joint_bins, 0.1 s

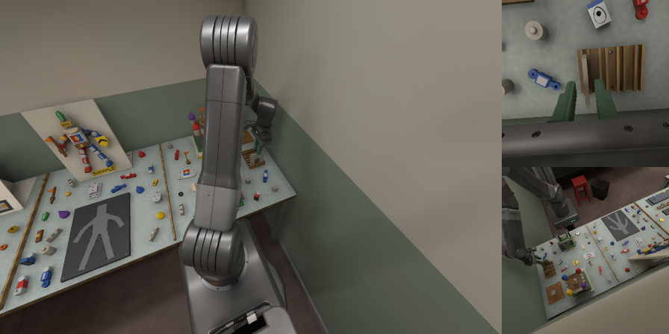R joints 34 47 82 10 56 50, 458 -304 119, 0 17 -99, 100 1 0, 23. Torso joints 487. Base. Camera -98 -32 744, 58 -25 -77, -39 -92 0

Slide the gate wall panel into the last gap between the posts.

128 132 129 129 123 127 53 128 128 128 128
